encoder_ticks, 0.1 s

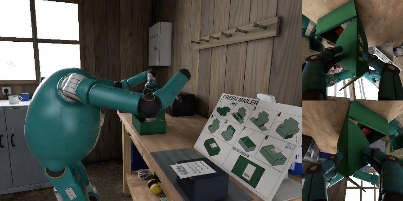R joints 73 52 -34 87 115 -89 -157, 483 -93 184, -19 69 -69, -90 -40 -15, 45, tips 0 -31 145, 12 30 147, -12 31 146. L joints 71 55 -30 81 117 -97 -165, 489 152 184, -22 -68 -70, 89 -44 15, 45, tips 0 32 145, 12 -30 146, -12 -31 146. Torso joints 468. Base. Camera 92 -1129 375, 29 94 -16, 96 -29 1
2882,2642,1664,3040,3356,1034,260,45,0,-31,145,12,30,147,-12,31,146,2859,2673,1708,2974,3376,945,168,45,0,32,145,12,-30,146,-12,-31,146,468,0,0,2048

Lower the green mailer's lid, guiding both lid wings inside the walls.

2862,2648,1671,3090,3339,1066,269,37,0,-27,145,12,25,147,-12,28,146,2831,2698,1708,3040,3379,996,175,38,0,27,145,12,-26,146,-12,-27,146,468,0,0,2048
